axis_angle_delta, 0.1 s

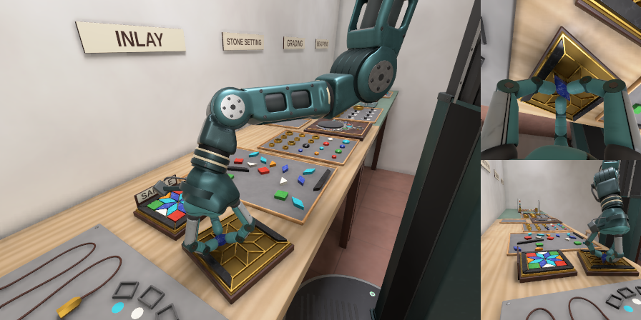R 364 230 36, -7 -6 -100, -44 -89 8, 20, tips 0 -18 137, 17 10 136, -15 9 136. Base. Camera 226 534 352, 27 -87 -41, -96 -27 -5

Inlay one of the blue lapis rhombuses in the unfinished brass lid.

position: -0.1 0.0 -0.3; rotation: 0.77 -0.54 0.33 1.5; gripper: 0.5; thumb: 0.0 0.1 -0.1; index: -0.9 -0.5 -0.6; middle: 0.6 -0.1 -0.4
base: 0.0 0.0 0.0
